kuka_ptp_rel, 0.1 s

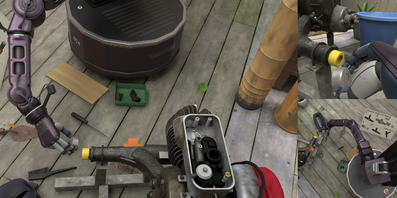R joints 7 77 -35 56 -2 37 124, 446 -536 209, 42 54 -73, 88 -43 19, 34, tips 12 15 105, 20 61 105, 5 62 105, -8 35 47, -18 35 43. Torso joints 16. Base. Camera 927 -750 1041, -44 47 -76, 63 77 11

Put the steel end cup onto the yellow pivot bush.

PTP_REL {A1 2.55, A2 -1.74, A3 -0.98, A4 -3.07, A5 -0.43, A6 1.60, A7 3.40}
GRIP(19.2)
